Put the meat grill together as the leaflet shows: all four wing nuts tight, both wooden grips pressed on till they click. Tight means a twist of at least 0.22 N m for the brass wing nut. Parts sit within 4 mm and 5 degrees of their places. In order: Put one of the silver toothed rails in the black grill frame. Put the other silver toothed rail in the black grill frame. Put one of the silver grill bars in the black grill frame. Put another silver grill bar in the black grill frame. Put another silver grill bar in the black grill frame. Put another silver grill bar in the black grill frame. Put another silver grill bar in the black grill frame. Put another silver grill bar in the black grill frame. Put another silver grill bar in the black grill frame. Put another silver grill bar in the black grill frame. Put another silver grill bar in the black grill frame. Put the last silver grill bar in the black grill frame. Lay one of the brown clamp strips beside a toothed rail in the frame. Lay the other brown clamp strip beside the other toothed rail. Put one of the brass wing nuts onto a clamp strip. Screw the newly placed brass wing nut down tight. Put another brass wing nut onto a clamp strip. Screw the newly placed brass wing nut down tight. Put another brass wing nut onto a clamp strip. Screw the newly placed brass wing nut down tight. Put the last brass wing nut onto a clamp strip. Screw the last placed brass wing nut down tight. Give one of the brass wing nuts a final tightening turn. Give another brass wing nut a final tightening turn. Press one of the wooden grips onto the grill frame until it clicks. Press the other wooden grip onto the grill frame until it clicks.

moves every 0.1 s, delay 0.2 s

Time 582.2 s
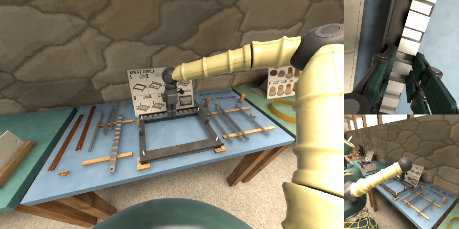C541 R496614387500600500522500402025e600519340 E499541

hold
R500494500
R498482500500499500500
R492471496500495500516
R482464490500489500500e492488496
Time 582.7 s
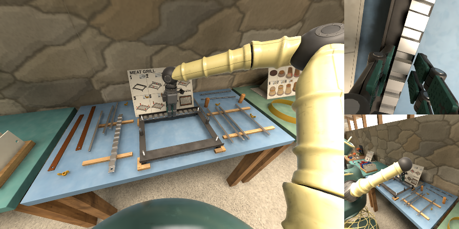C541 R496612387500600500522500403033e601517339 E499541

R470469485500483500500e484492502
R461484481500477500500e476497508
R455495478500473500500e470501512
R453499476500472500500e467504513
R454499476500472500500e466505513
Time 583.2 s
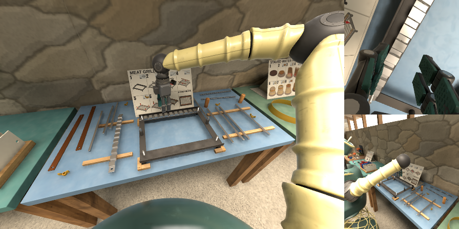C541 R481598380500600500551500414049e590513341 E499541

R454500476500472500500e465506513
R454501477500472500500e464507512
R454501477500472500500e463508511
R454500476499472501500e462509510
R454499476499472501500e461508508
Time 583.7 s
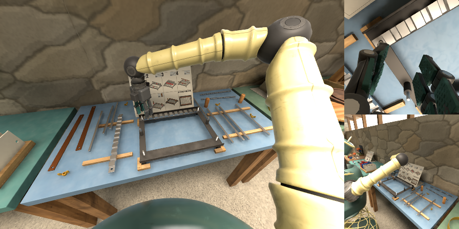C541 R456598366500600500588500453049e570516348 E499541

R453500476500472501500e459510507
R453501477500472501500e458511506
R459505479500475500500e462511505
R468513483500480500500e469513505
R480519489500487501500e480514505
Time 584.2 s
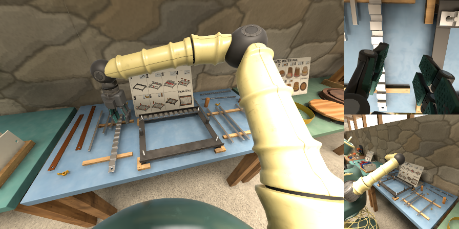C541 R430598353500600500600500506049e547521351 E499541

R490521495500494501500e491513505
R497516498
R500507500
R500501500
hold
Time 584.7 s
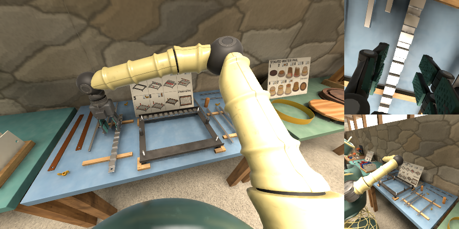C541 R422607349500600500597500522049e541527353 E499541

hold
R500508500
R500517499500499500500
R500524499e497512505
R500526499e497513505
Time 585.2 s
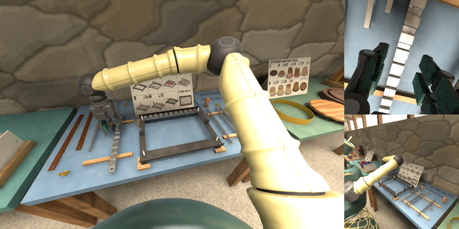C541 R422610349500600500598500522049e540528354 E499541

R500522499e498511504
R500515500
R500510500
R500506500
R500503499
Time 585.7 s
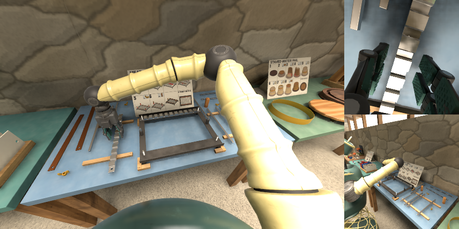C541 R422621349500600500597500523049e539533356 E499541

hold
hold
R500499501500500500460
R500499500500500500460
R500499500500500500460
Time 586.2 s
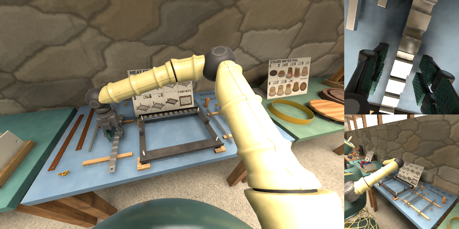C541 R422622349500600500597500523049e539534356 E499541

R500500500500500500463
hold
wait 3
R499488500
R500473500e505489496
R505458498500503500500e511481494
